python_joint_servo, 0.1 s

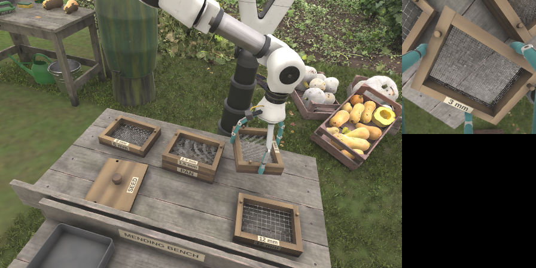R joints 93 23 -115 115 81 -67 -89, 469 2 908, 0 0 -100, -100 -5 0, 154, tips 0 -81 202, 74 41 202, -74 41 201. Torso joints 453. Camera 1041 -203 1460, -75 3 -66, -5 99 10
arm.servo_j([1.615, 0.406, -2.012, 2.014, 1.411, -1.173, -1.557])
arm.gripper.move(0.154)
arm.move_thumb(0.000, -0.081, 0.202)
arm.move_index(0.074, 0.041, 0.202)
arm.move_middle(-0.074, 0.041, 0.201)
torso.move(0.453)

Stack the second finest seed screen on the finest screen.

arm.servo_j([1.652, 0.520, -2.010, 2.095, 1.423, -1.189, -1.249])
arm.gripper.move(0.139)
arm.move_thumb(0.000, -0.069, 0.205)
arm.move_index(0.046, 0.031, 0.206)
arm.move_middle(-0.047, 0.031, 0.205)
torso.move(0.450)
